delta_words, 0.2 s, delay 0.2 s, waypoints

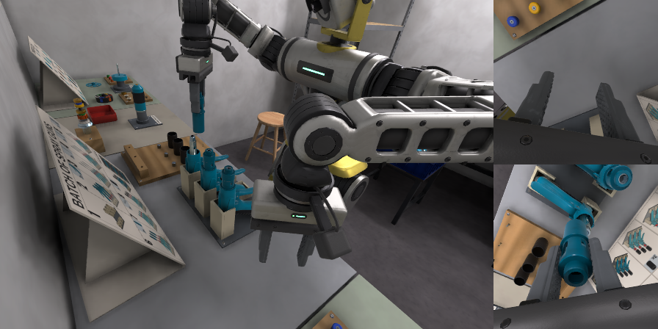R -105 230 600, 0 100 -1, -14 -1 -99, 29. L 81 313 232, 0 100 0, -100 0 6, 48. Base. Camera 497, 5 56 83, 100 -8 0

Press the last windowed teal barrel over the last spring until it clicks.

R left 14 down 14 near 11 tipaway 0 close 11 L up 1 B499500500
